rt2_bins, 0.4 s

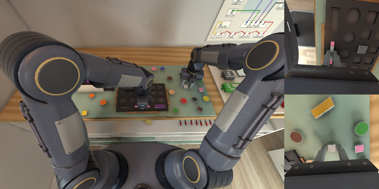R 488 -270 26, 0 0 -100, -19 -98 0, 38. L 354 -7 31, 0 1 -100, 100 0 0, 9. Base. Head -1 56. Camera 43 -2 610, 55 -1 -83, -1 -100 0

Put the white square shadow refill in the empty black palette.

0 128 128 128 128 128 128 213 128 128 128 128 128 128 200 128 128 128 128 128
